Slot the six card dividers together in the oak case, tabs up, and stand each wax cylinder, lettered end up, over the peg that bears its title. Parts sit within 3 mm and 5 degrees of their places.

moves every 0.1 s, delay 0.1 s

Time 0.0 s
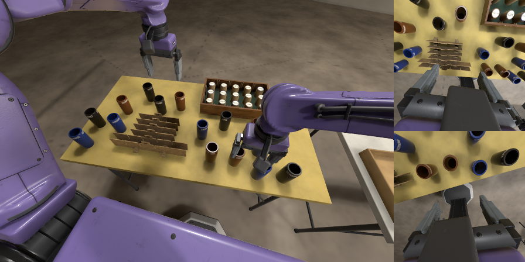C555 R541607297500600500597500474094e600520247 L472584365500600500597500474094e441513289 E515555

hold
R500497500 L500497500
R500490500e500491500 L500490500e500491500
R500481500e500482499 L500481500e500482500
R500474500e500474500 L500473500e500474500
R500472500e500471501 L500472499e500471500
R500477500e500475501 L500477499e500475500
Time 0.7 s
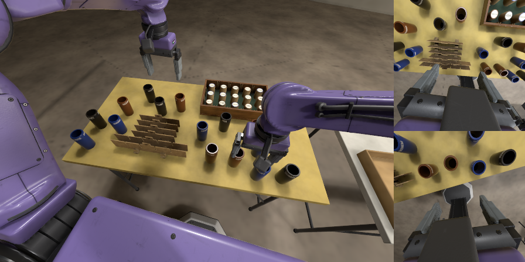C555 R541607297500600500597500474094e600520246 L472583365500600500597500474094e441513289 E515555

R500486500
hold
hold
hold
hold
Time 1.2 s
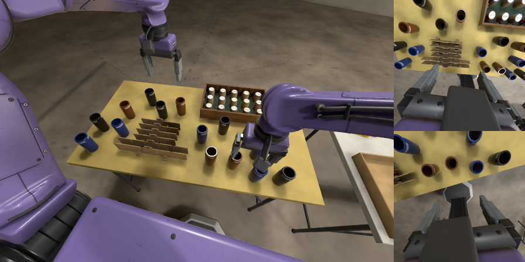C555 R541607297500600500597500474094e600520246 L472584365500600500597500474094e441513289 E515555

L500499500 B501500502
B503500513
B507500531
R499500501 L498501501 B511500549
R497500502 B513501560
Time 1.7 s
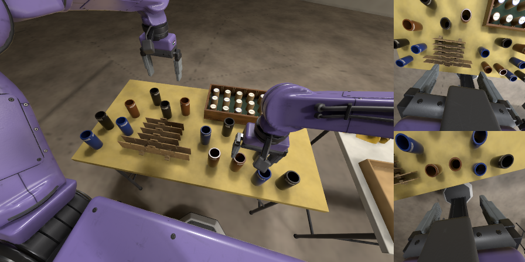C555 R541607297500600500597500474094e599520247 L472584365500600500597500474094e440513289 E515555

B513501563
L498500500 B512501556
B510500542
B506500523
B503500511
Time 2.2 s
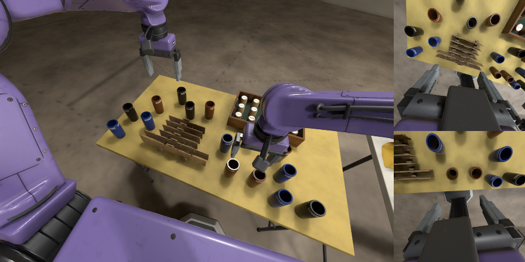C555 R541607297500600500597500474094e600520246 L472584365500600500597500474094e441513288 E515555

R503500498 L503499499 B505500513
R501500499 B510500526
L499500502 B515501541
B519501553
L497502503 B523501563
